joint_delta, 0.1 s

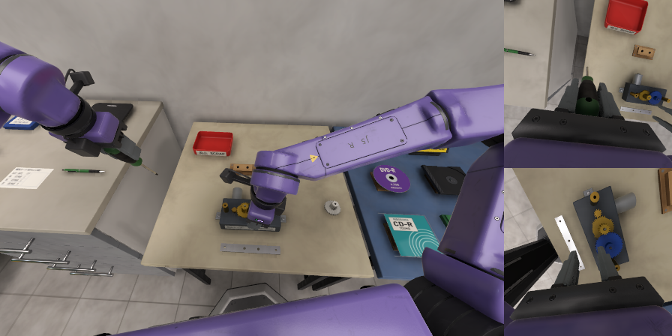R joints 131 36 65 136 89 70 3, 320 -49 115, 8 14 -99, 93 -37 2, 36. L joints 153 60 51 119 83 94 11, 459 235 254, 31 -7 -95, -20 -98 1, 35. Torso joints 665. Base. Head -8 52. Camera 124 -10 574, 61 -9 -79, -15 -99 0

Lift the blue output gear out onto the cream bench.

R498591469498463458536500 L501501500500499501499490 B500500500
